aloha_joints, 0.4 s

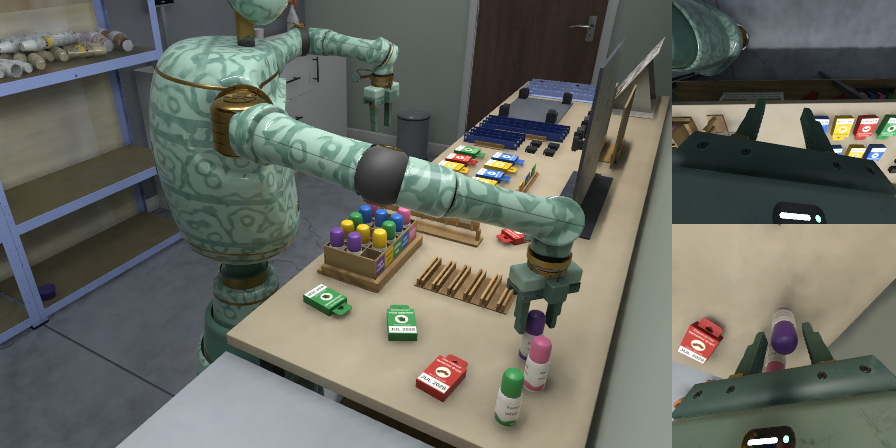R joints 94 48 -111 52 -100 84 -122, 568 -468 83, 1 2 -100, 99 16 2, 50. L joints 109 72 -104 116 125 -106 27, 410 359 190, 0 2 -100, 76 65 2, 50. Torso joints 354. Base. Camera 169 -1192 697, 6 88 -48, 100 -7 -2
[1.902, 1.263, -1.818, 2.026, 2.180, -1.842, 0.477, 0.45, 1.644, 0.830, -1.939, 0.900, -1.740, 1.469, -2.127, 0.45, 0.354, 0.000, 0.000, 0.000]

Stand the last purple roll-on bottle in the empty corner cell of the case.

[1.902, 1.263, -1.818, 2.026, 2.180, -1.842, 0.477, 0.45, 1.642, 0.828, -1.938, 0.896, -1.739, 1.468, -2.129, 0.23, 0.354, 0.000, 0.000, 0.000]
